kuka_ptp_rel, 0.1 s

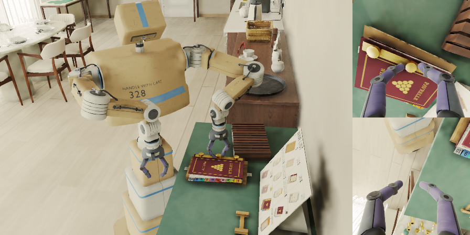R joints 96 7 -111 103 -69 1 118, 331 -102 136, 0 0 -100, 39 92 0, 36, tips 0 -27 146, 0 26 147. L joints 80 38 -109 122 -72 -20 68, 273 251 73, 0 0 -100, 23 97 0, 30, tips 0 23 146, 0 -23 146. Torso joints 583. Base. Camera 1366 -468 1007, -79 37 -48, 45 89 -6

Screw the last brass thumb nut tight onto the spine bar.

R: PTP_REL {A1 0.16, A2 0.04, A3 0.11, A4 0.11, A5 -0.10, A6 0.13, A7 0.07}
L: PTP_REL {A1 1.65, A2 -0.39, A3 -2.04, A4 0.27, A5 1.46, A6 0.50, A7 12.11}
L: GRIP(29.8)
SET_torso({t1 -1.2})
